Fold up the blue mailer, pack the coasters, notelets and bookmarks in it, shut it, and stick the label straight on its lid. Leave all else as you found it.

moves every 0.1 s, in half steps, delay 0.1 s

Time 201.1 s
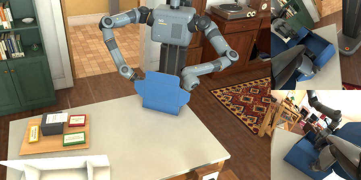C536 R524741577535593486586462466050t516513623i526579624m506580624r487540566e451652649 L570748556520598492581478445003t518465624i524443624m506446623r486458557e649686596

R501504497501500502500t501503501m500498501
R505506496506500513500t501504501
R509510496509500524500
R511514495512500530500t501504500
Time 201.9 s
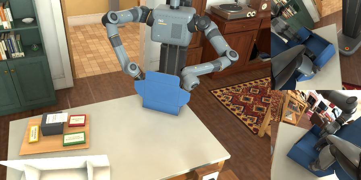C536 R525745577506600497593494464049t517513624i526579624m506578625r487540566e464636635 L570748556521598492581478445003t518465624i524443624m506446623r486458557e649686596

R507516497512500530500t501503499
R507512497515500531500t500506500i500498500m500498500r500500499
R507510497514500529500t500510500i500496500m500496500r500500497
R505506497507500519500
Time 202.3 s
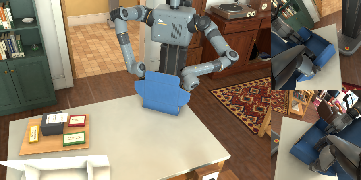C536 R525747577483598507592518464050t517511624i526578625m506577624r487540566e482626625 L570748556521598492581478445003t518465624i524443624m506446623r486458557e649686596

Rt501510499m500498500r500500497
Rt501509500m500499500r500500497
Rt501506500i500501500m500499500r500500497 Lt504460478
Rt501508500i500499500
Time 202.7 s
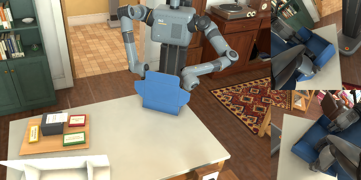C536 R525748577478597508590523464048t517512624i526576625m506576624r487540561e484625624 L570748556521597492581478445003t518465624i524443624m506446623r486458557e649686596

R502500499t502521497i500494499m500493498r500501499
R497500499t503534492i499487497m500487496r500501499
R497500499t504539489i499485497m500483495r500501498
R500500500m500488496r500501498
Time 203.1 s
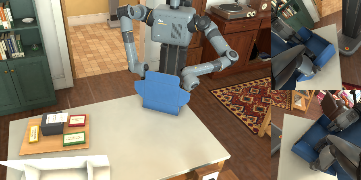C536 R523748577478597508590524464033t517519623i525568623m506569622r487541560e483625625 L570748556521597492581478445003t518465624i524443624m506446623r486458557e649686596

R504500498t503537487i499488497m500488497r500501498
R505498497t503535487i499489497m500490498r500501498 L498512501499500498500
R507498497t503534487i499489497m500490498 L499512503
R504500498i499490497
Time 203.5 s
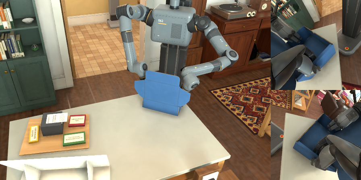C536 R522747578478597508590524464018t517527623i525560622m506562621r487542557e483624625 L571748556521597491581478446003t518465624i524443624m506446623r486458557e649686596

R502500499t503535486
R498500501503500501500 L496512502
R496502502t503534486m500489496
R496502502t503533486
